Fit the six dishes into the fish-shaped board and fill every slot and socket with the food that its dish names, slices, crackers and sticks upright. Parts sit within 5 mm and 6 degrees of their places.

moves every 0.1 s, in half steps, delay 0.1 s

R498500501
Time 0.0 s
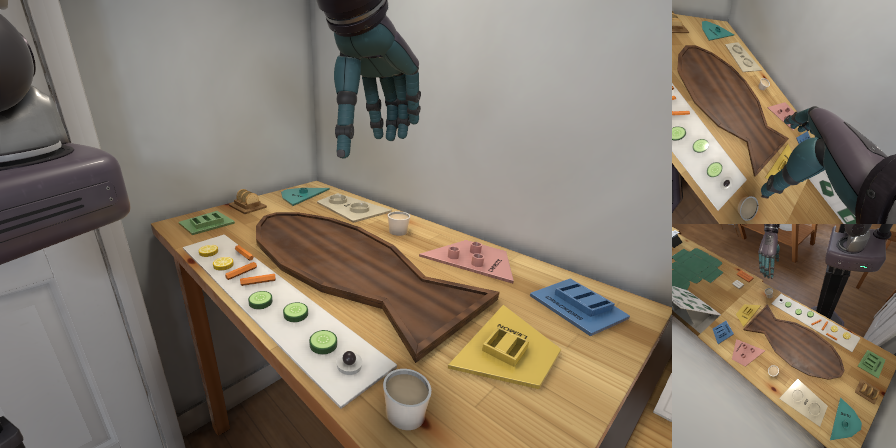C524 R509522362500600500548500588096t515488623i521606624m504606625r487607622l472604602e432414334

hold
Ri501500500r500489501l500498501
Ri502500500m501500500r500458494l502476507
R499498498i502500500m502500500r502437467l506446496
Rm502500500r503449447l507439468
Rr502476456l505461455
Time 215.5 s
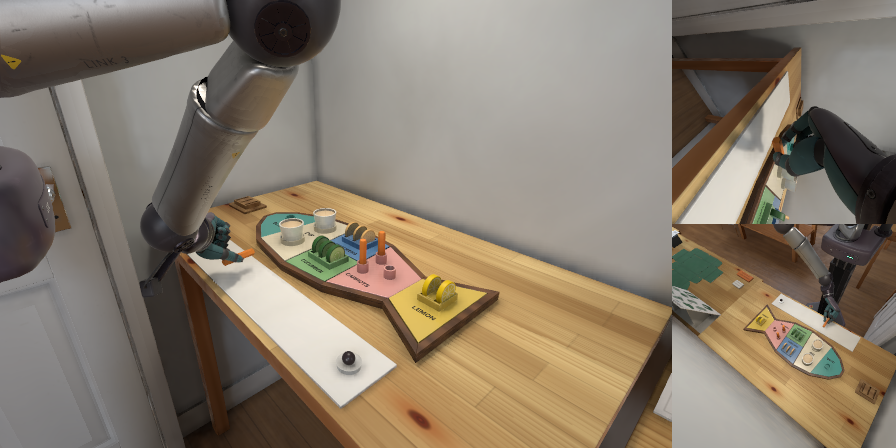C524 R446587413553567552430500572003t515534624i516559626m506544569r491540561l479539555e489488334

R518378498494510506500i501494499l500501499e462354471
R544404497486522515500
R566434495479534525500
R590466495476546534500
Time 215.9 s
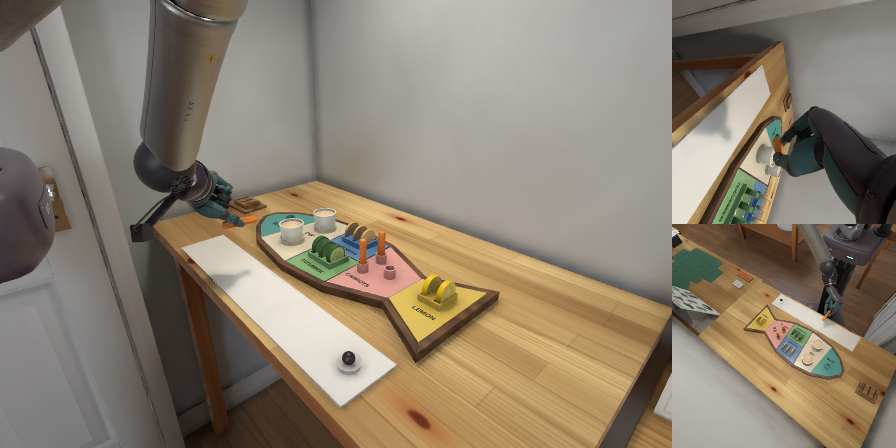C524 R451569413553573544436500577003t515534624i516559626m506544568r490541561l479540555e484464330

R604482494477552542500
R611490494479556548500
R614492493482556549500
R616494490484556550500
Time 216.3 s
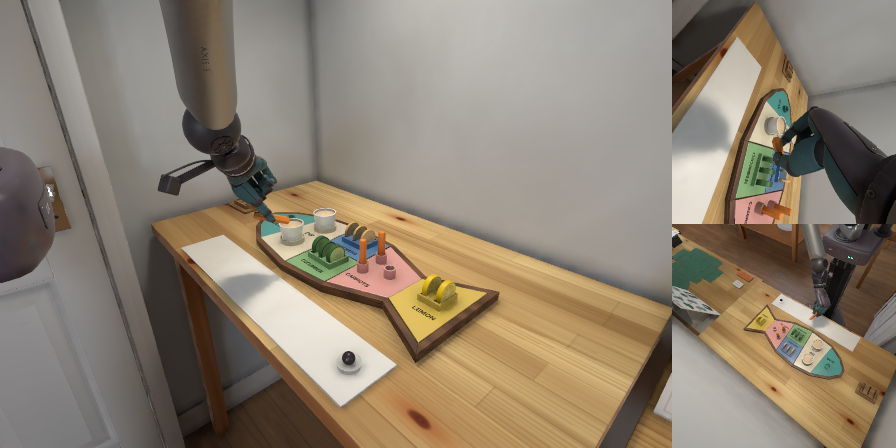C524 R469566411541589517463499593003t515534624i516559626m506544568r490541561l479540554e476450326

R616494490489556551500
R617496488494556553500
R617496488498556554500
R618498485504556552500
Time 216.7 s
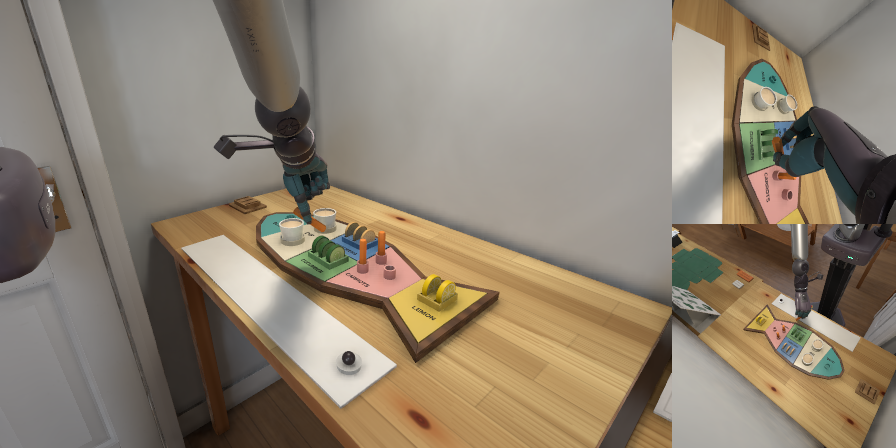C524 R488566409514599501497499600003t515534624i516559626m506544568r490541561l479540554e474446326

R617498483507556550500
R615500482511556549500e524538496
R610500482515554548500
R598502484517548543500
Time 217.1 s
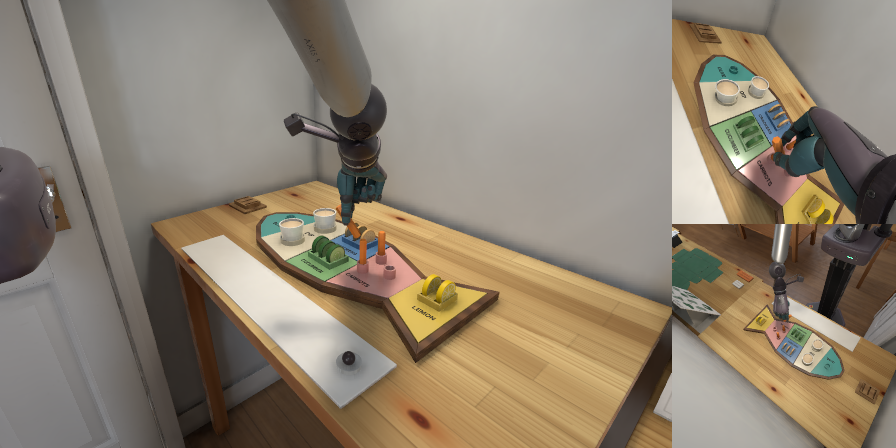C524 R508566407483598506531499595003t515534624i516559626m506544568r490541561l479540554e477451325

R586504484517542534500
R565514485514532527500
R547524489511524519500
R530534494508516512500
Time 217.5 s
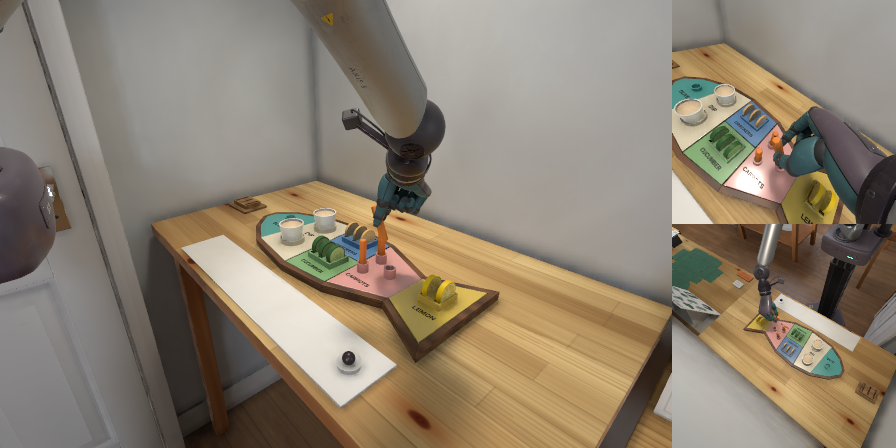C524 R521567405466592521553500585003t515534624i516559626m506544568r490541561l479540554e482459323

R518540496506510506500
R508544499503506503500
R502542499
R498530501
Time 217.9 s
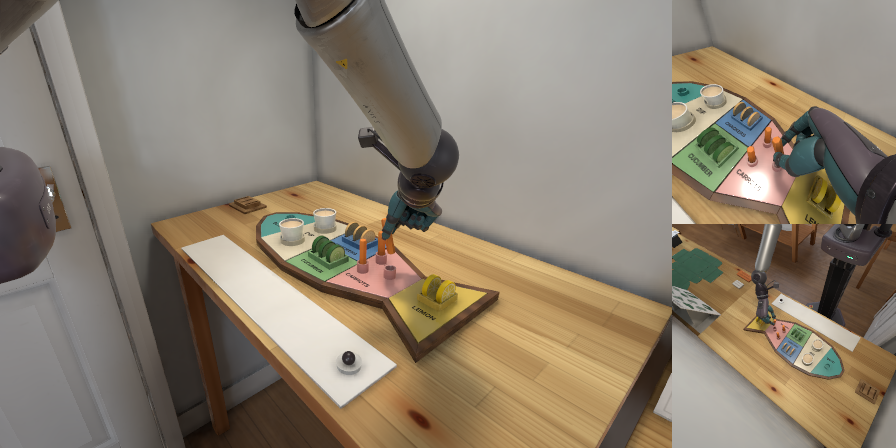C524 R525573404463589526558499582003t515534624i516559626m506544568r490541561l479540554e485468321

hold
hold
hold
R497510499
R497522499
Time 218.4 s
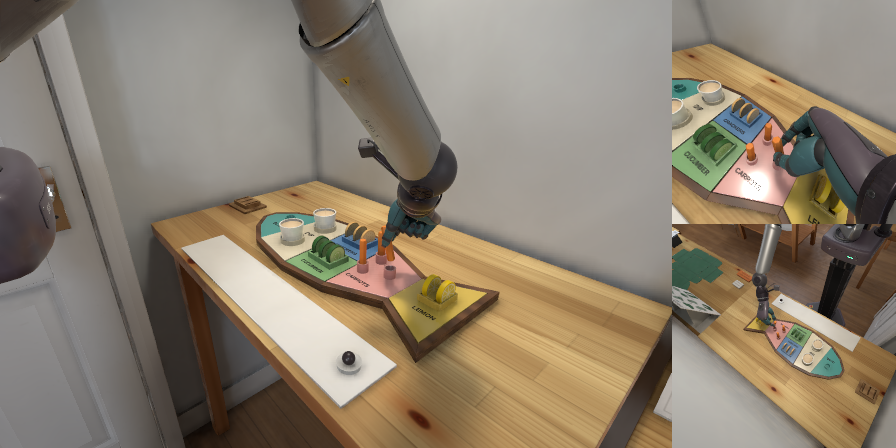C524 R525577404463589527558500581003t515534624i516559626m506544568r490541561l479540554e486471321

R497526499
R496522501
R492514503
R491508505503500501500
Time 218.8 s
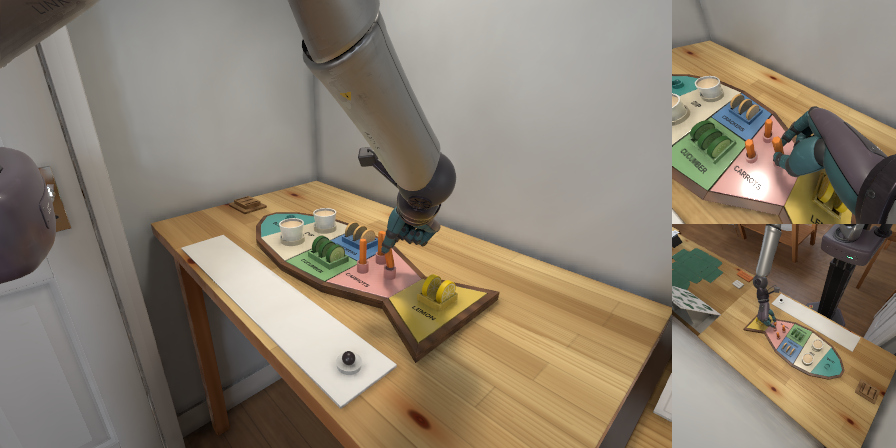C524 R525581404463589527558500581003t515534624i516559626m506544568r490541561l479540554e487474321

R499504498508500510500
R510506492516500522500
R516508486522500530500
R518512485524500532500
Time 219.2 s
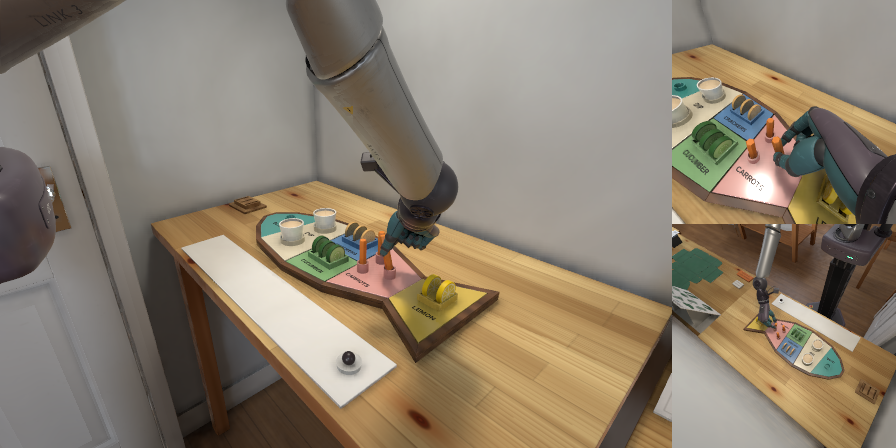C524 R525583405459586530558499581003t515534624i516559626m506544568r490541561l479540554e488478320

R512514487517500524500
R505516492
R499516498
R498514501
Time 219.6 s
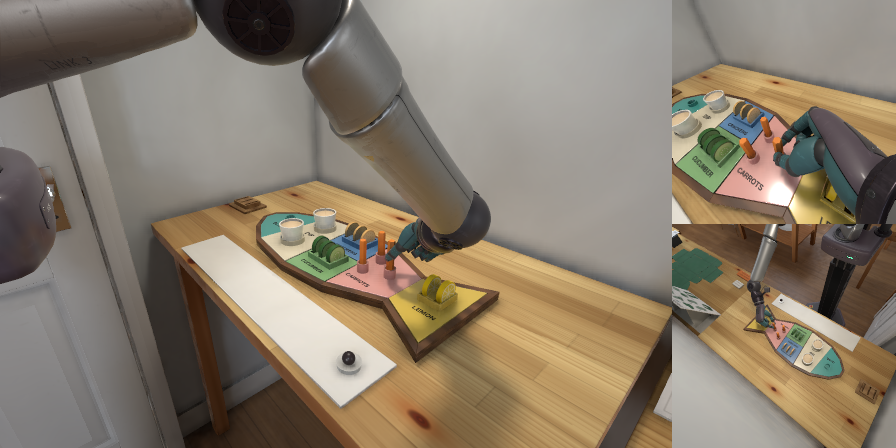C524 R527585403446575539558499581003t515534624i516559626m506544568r490541561l479540554e489488319

Rt502506499i501493498
hold
hold
hold
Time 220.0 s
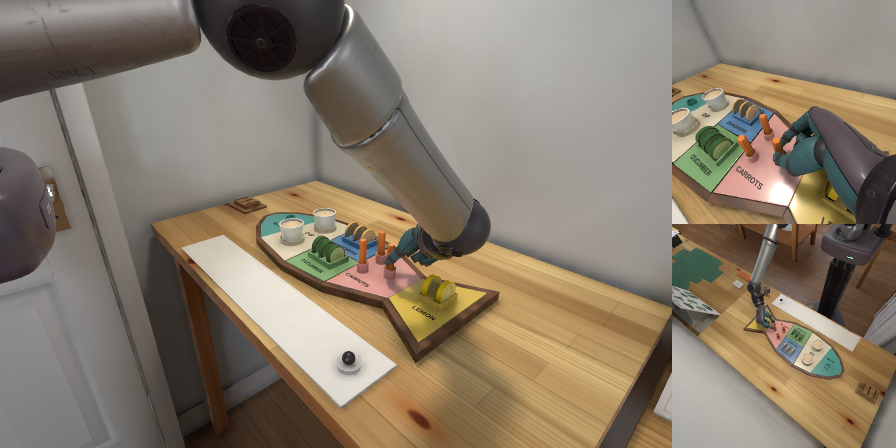C524 R527587403446575539558499581003t515534625i516559626m506544568r490541561l479540554e490490319

Rt500503499i500497499
R497496499t499500500i500501500
R497494499t500498500i500502500
R497492499t500496500i500504500
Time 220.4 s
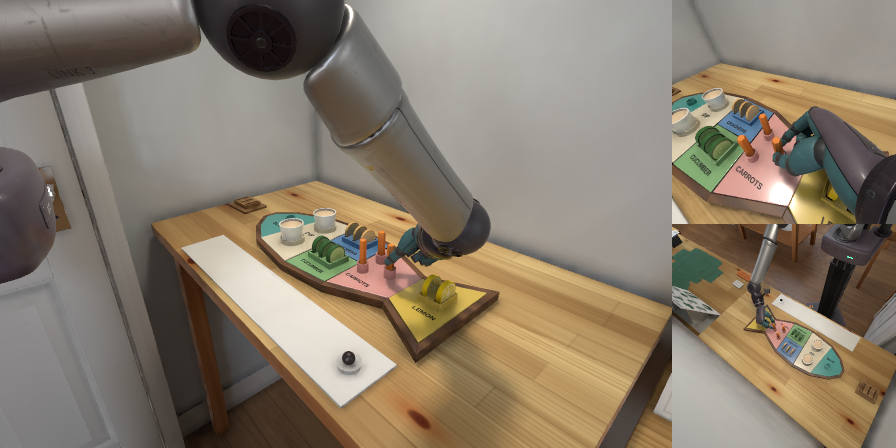C524 R527587403446575539558499581004t515533625i516560626m506544568r490541561l479540554e490490319

R497488499t500490499i499511499m500500502r500500501l500500501
R497480499t500489499i499512499r500500502l500499502
R497460499t500493500i500508500m500500502r500501503l501498503
R495438493499502498500i500503500m500500502r500500503l501499503
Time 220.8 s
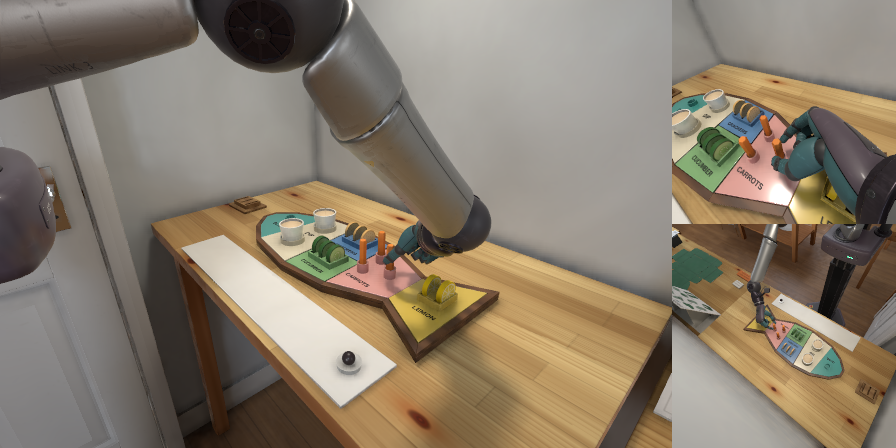C524 R527585403446575539558499581017t515525624i515569626m506544569r490541561l478540555e489489319

R485420471495504491500m500500502
R470416445488508483500m500500502r500500502l500500502
R457436416480512473500i500499500m500500502r500500502
R446462396474514469500m500500502l500500501
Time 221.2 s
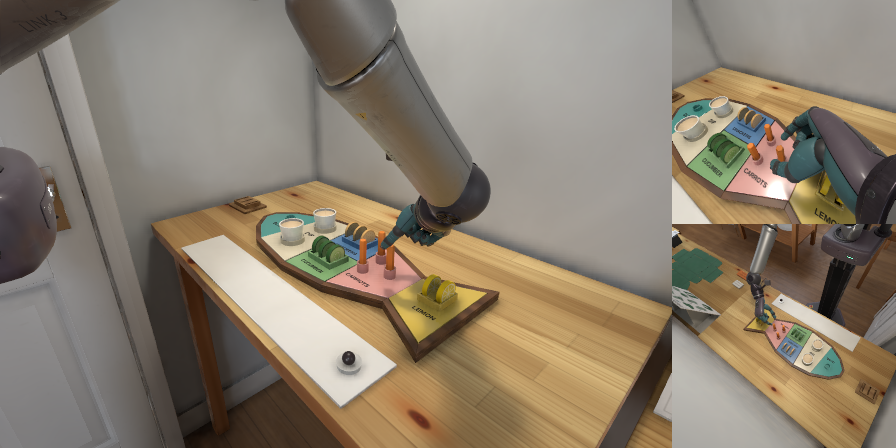C524 R525573399451578538560499580021t515522625i515572626m506544571r490541565l479539559e487475313

R442484387471516466500m500500502
R440492386469516467500
R440496386467516467500m500500501
R440498386467516467500
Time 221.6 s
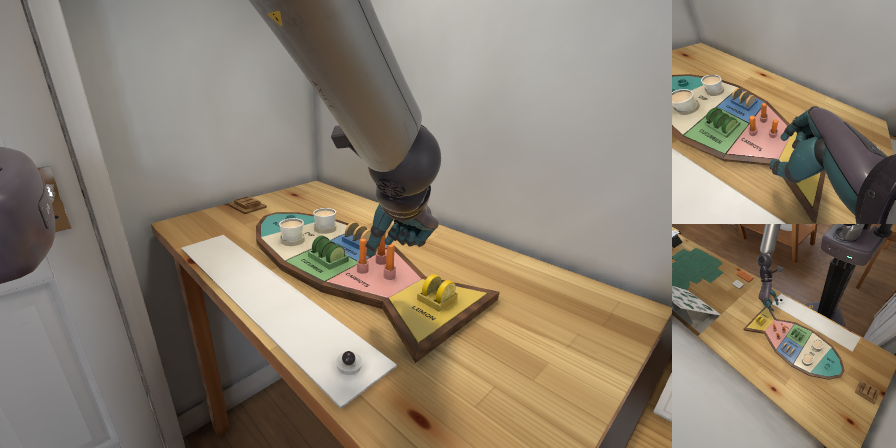C524 R517569380471592528567499574021t515522625i515571626m506544574r490541566l479539560e476458299

R440502388466516470500
R445506394468514471500
R454520414473512478500
R467536438479508484500e487526452
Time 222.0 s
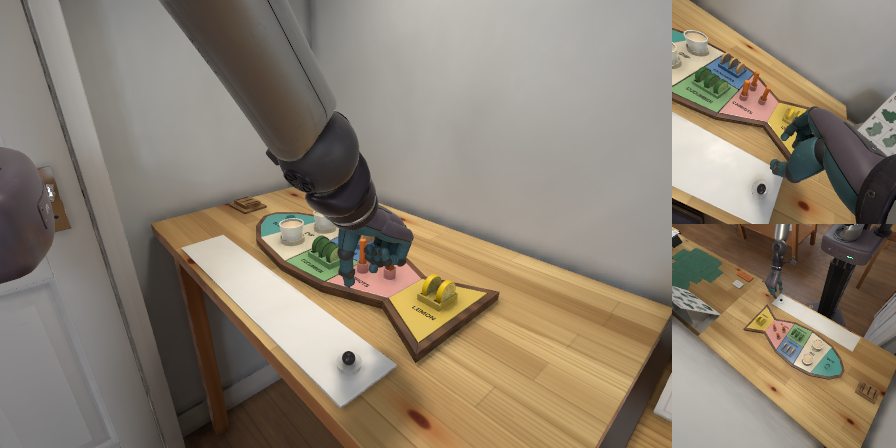C524 R508569359491599511574500567021t515522625i515571626m506544574r490541566l479539560e465450286

R478546463488504490500e505546460
R488550479492502495500e514554467
R493550488e517556477
R495552493497502499500e519556482
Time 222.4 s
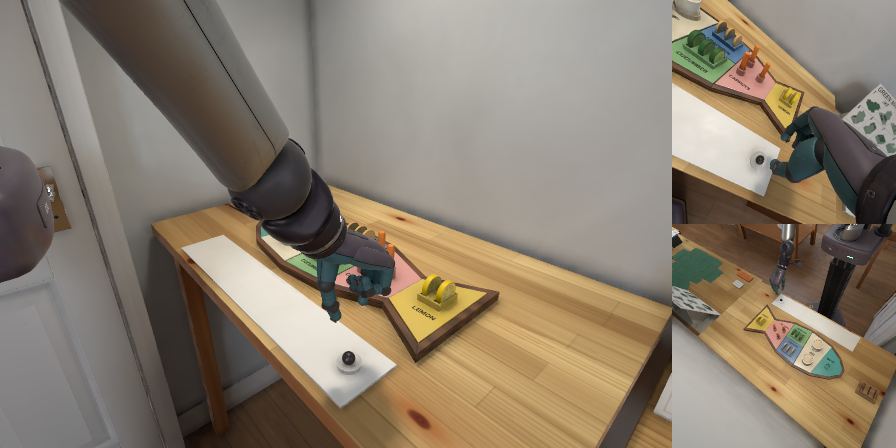C524 R504575351499600502577500564021t515522625i515571626m506544574r490541566l479539560e464456279

R497550497e518558485
R496548499
R496532501
hold
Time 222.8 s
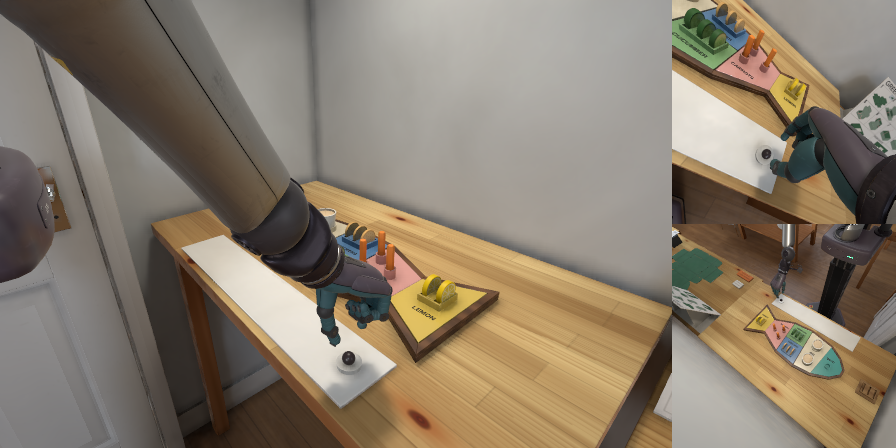C524 R504585349500600500577500563021t515522625i515571626m506544574r490541566l479539560e467466276

hold
hold
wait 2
R498512501
R498526501
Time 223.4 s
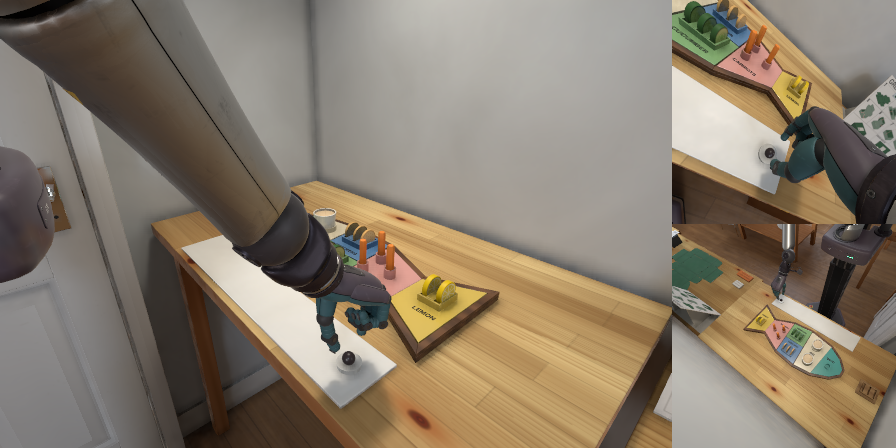C524 R504588350500600500577500563021t515522625i515571626m506544574r490541566l479539560e468468275

R497538499
R497538499t500501500i500499500
R497530499t500506499i500494499m500500499r500500499l500500499
R498518501t500506500i500494500m500500501r500499500l501500500
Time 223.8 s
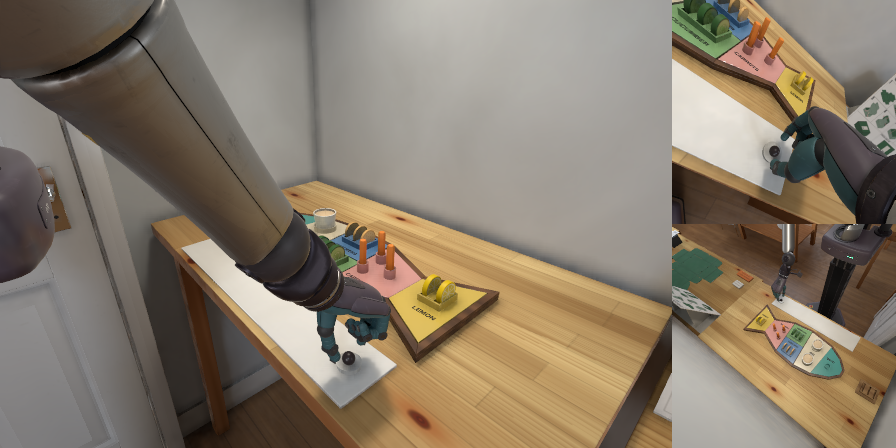C524 R504593350500600500577500563020t515522625i515571626m506544574r490541566l479539560e469474274

R498510501t500504500
Rt500505499i500495499m500500499r500500499l500500499
Rt500504500i500495500m499500500r500501500l500501500
Rt500504500i500495500m499500500r500500501
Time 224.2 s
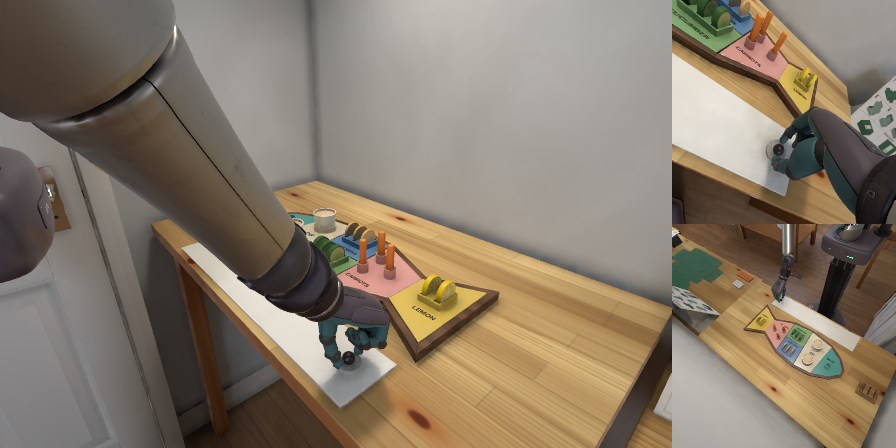C524 R504596350500600500577500563011t515528624i515565625m506544574r490540566l479539559e470477274

Rm500500501r500500501l500500501
Rt500501500
Rt500505498i501495498m500500498r500500498l500500499
Rm500500497r500500497l501500497
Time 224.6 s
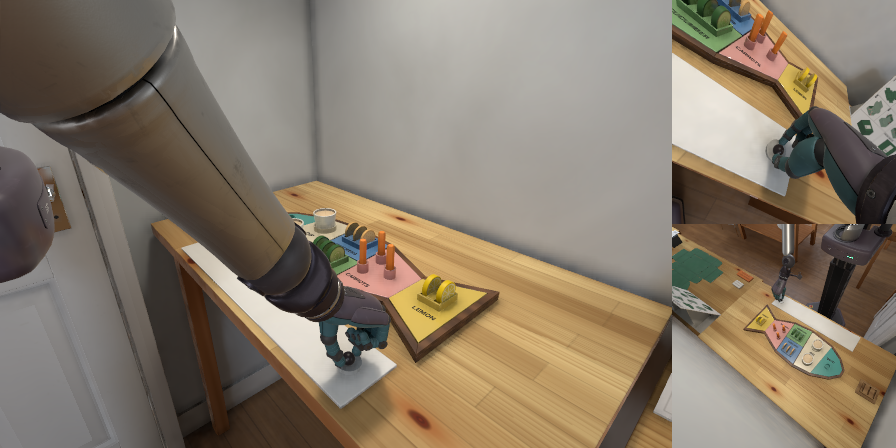C524 R504596350500600500577500563007t515530625i515562626m506543574r490540566l478539560e470477274

Rt500507498i501494498m500500497r500500497
R498500501m500500497r500500497l501500497
Rm500500497r500500497
Rm500500497r500500497l500501498
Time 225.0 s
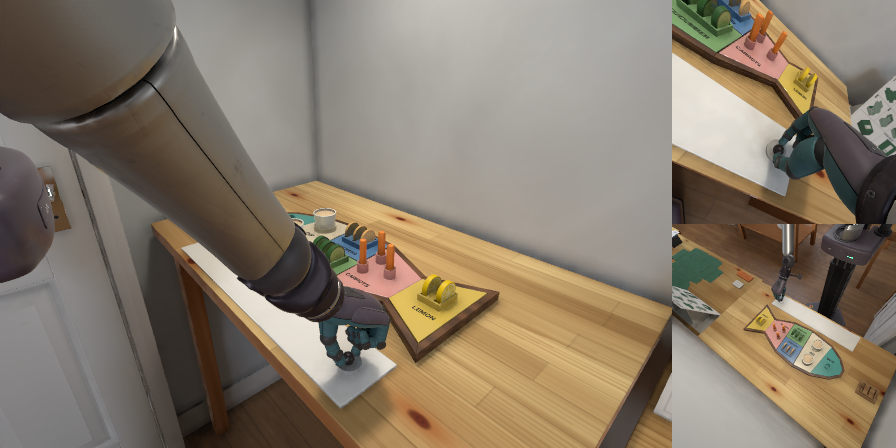C524 R504596350500600500577500563006t515531624i516561625m506544570r490540562l479539556e470477274

R498500501
Rt501505499m500500497r500501498l500501499
hold
hold
R498494501
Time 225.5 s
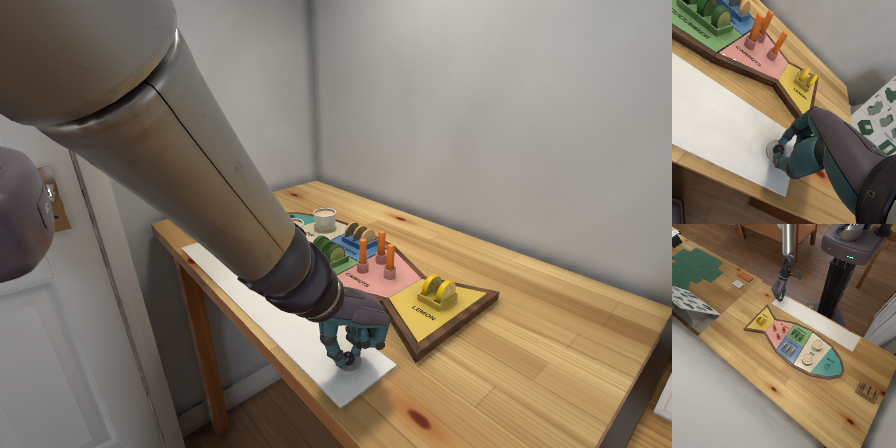C524 R504596350500600500577500563006t515531624i516561625m506544567r490541560l479541554e470477274

R498484501
R496460501
R495438508e488436513
R486420533e493420534
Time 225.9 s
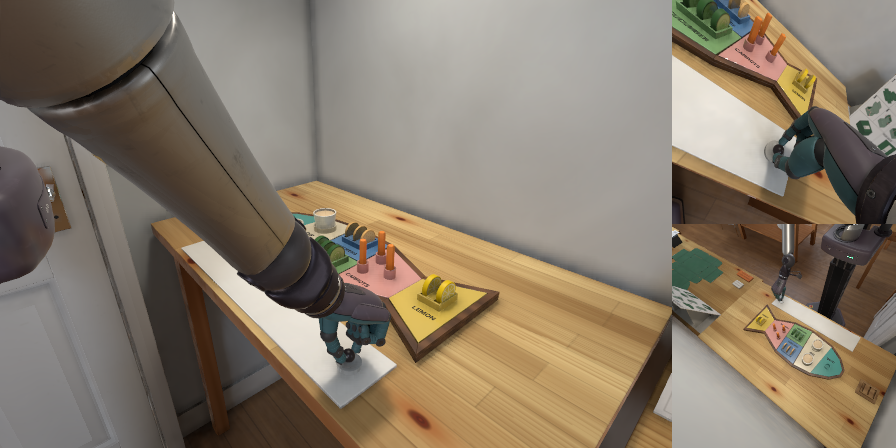C524 R504594350500600500577500563006t515531624i516560625m506544566r490541559l479541554e470475274

R480416562e504418558
R471434596e525438580
R466458618e540470594
R461482629e552498603
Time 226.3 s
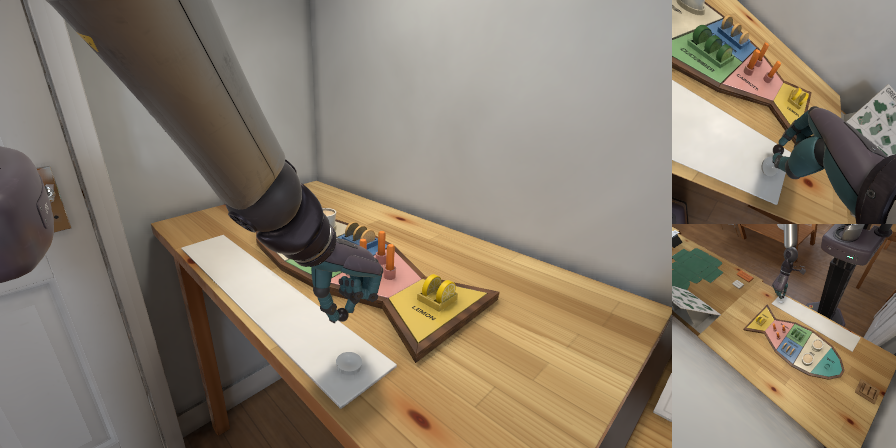C524 R502581356500600500577500563006t515531624i516560625m506544566r490541559l479541554e470461283

R463492632e554514608
R460498631e551520611
R460498631e546524615
R460498631e537524621
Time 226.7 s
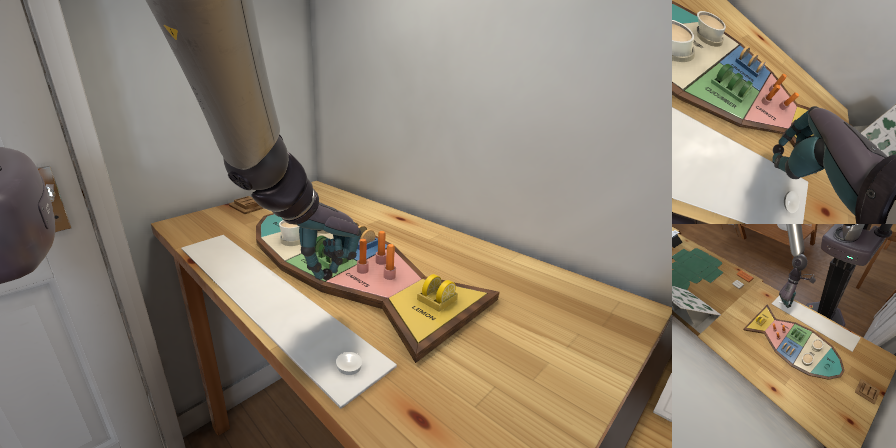C524 R495578381499600500577500563006t515531624i516560625m506544566r490541559l479541554e479462301

R460498631e529524621
R463500632e521526622
R462498631e512526623
R460498631e505526621
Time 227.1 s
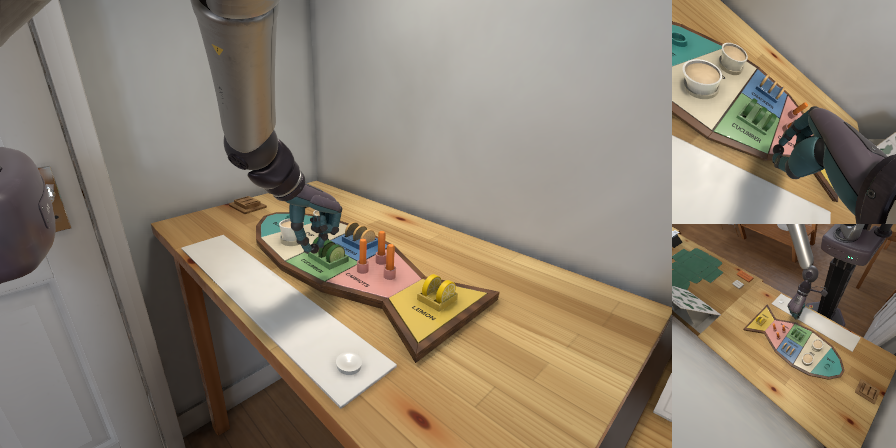C524 R488578405500600500577500563006t515531624i516560625m506544566r490541559l479541554e484466322

R460498631e496526620
R460500631e489530619
R462498631e484530614
R462496631e477532613
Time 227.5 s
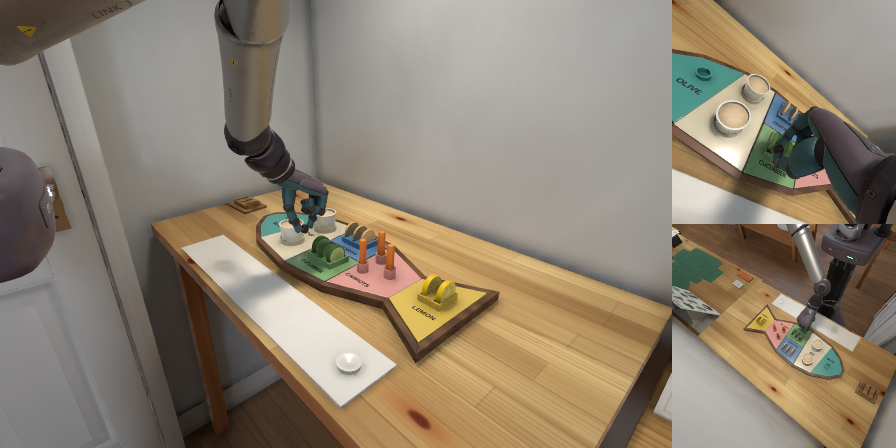C524 R482578428500600500577500563006t515531624i516560625m506544566r490541559l479541554e484470343

R462498631e471534608
R462498631e464534606
R461498629e459538604
R464500624e456540597
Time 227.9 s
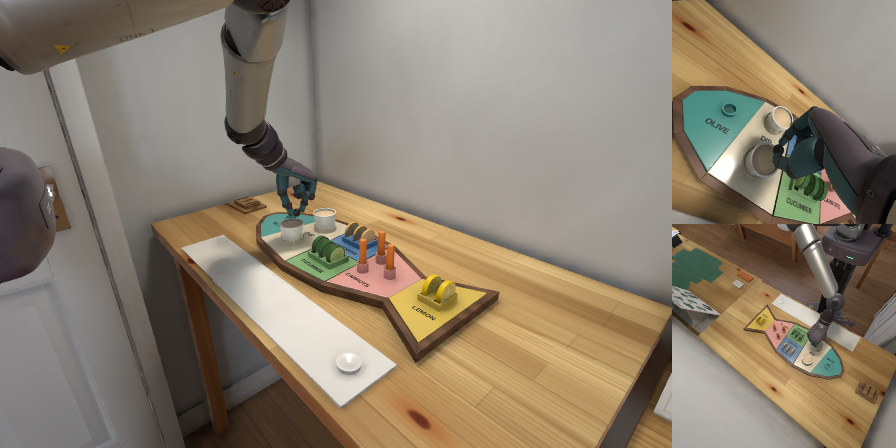C524 R475578451499600500577500563006t515531624i516560625m506544566r490541559l479541554e480476362

R468506611e453542589
R475512590e458540572
R481516564e466538555
R488526538e477538538
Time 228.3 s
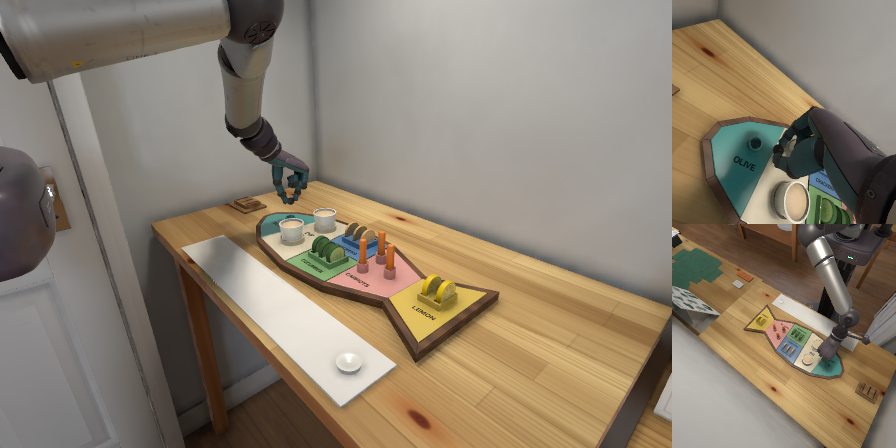C524 R470579472499600500577501563006t515531624i516560625m506544566r490541559l479541554e472483378

R492532520
R496526508t501506499i500495499r500501499l500500499
hold
hold
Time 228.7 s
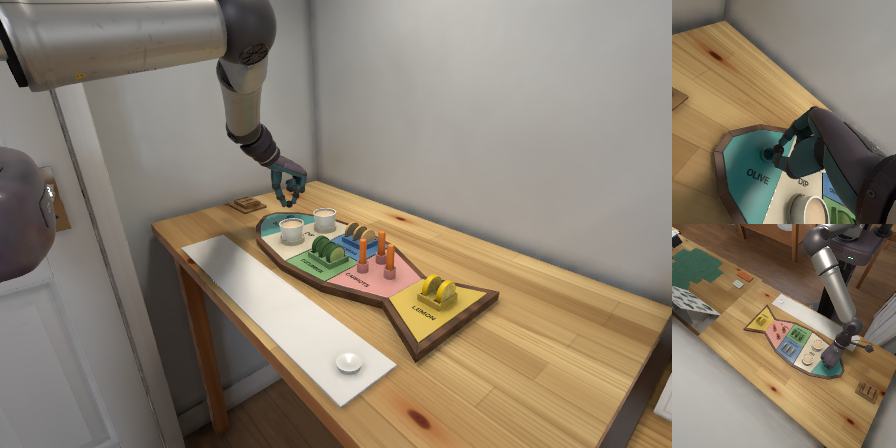C524 R468584477500600500577500563006t515531624i516561625m506544566r490541559l479541554e469488383

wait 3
R501496497
R502496495
hold
hold
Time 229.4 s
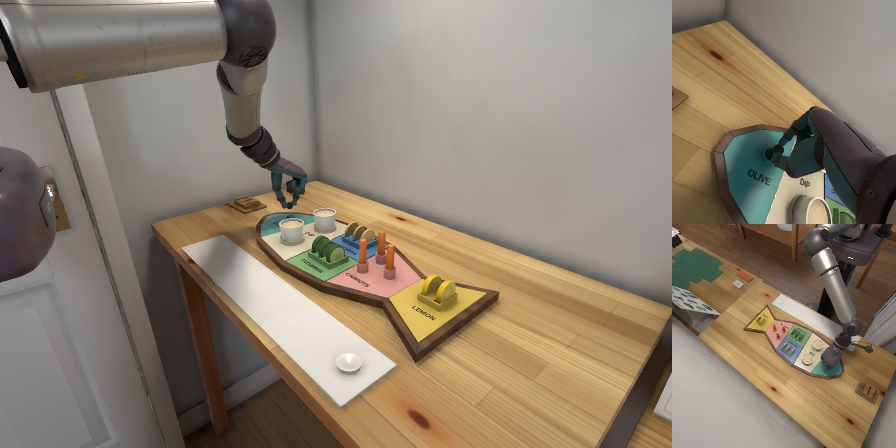C524 R468585477500600500577500563005t516532624i515561625m506544566r490542559l478541553e469488383

hold
hold
R501512496
R501528496499498498500
R501534496
